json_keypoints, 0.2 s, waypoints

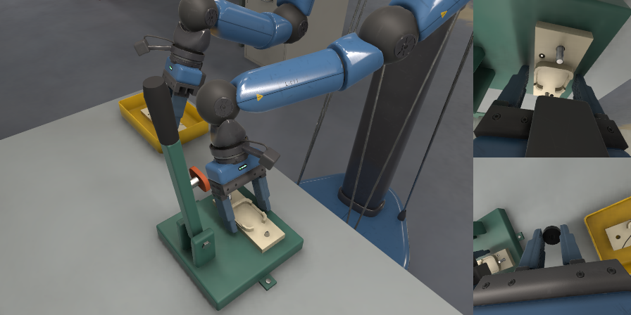R 598 -200 133, 44 1 -90, -35 -92 -19, 27. L 615 46 48, 4 37 -93, -99 11 0, 72. Base. Camera 953 349 590, -53 -53 -66, -70 71 1
{"right": {"points": [545.2, -201.5, 241.1, 606.3, -178.0, 137.8, 589.9, -221.5, 129.0]}, "left": {"points": [610.5, 2.2, 160.0, 569.5, 51.4, 48.6, 661.1, 40.9, 48.3]}, "base": [0.0, 0.0, 0.000]}

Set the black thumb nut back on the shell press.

{"right": {"points": [545.0, -201.5, 242.3, 605.1, -179.5, 138.4, 589.9, -219.9, 130.4]}, "left": {"points": [610.3, 1.1, 161.6, 569.2, 51.1, 50.4, 661.4, 41.2, 50.5]}, "base": [-0.5, -0.3, 0.001]}
